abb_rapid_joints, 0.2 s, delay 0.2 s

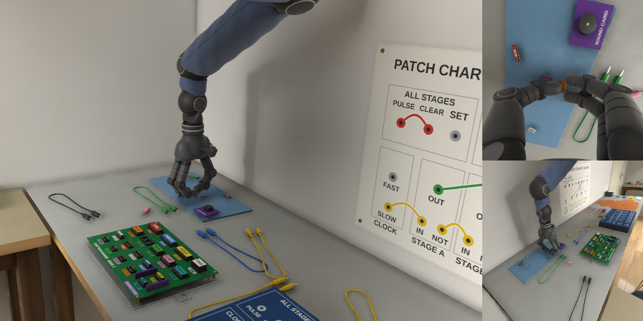R joints 84 37 -113 86 -63 -5 -8, 817 -281 27, 3 -2 -100, -84 55 -3, 4, tips 0 -14 158, 15 13 159, -15 12 160. Torso joints 840. Camera -346 -635 507, 94 18 -30, 20 -98 4
MoveAbsJ [84.4,36.7,-113.4,85.5,-62.8,-4.8,-7.5], vmax, fine, tool0;
g_MoveTo 3.7;
Set_thumb [0.0,-13.7,158.0];
Set_index [15.2,12.6,159.2];
Set_middle [-15.2,12.4,159.6];
Set_torso [839.5];

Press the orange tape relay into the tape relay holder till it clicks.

MoveAbsJ [85.7,42.2,-113.6,98.7,-64.3,-9.2,0.7], vmax, fine, tool0;
g_MoveTo 0.4;
Set_thumb [0.0,-8.2,155.0];
Set_index [15.2,9.3,157.5];
Set_middle [-15.2,7.9,157.6];
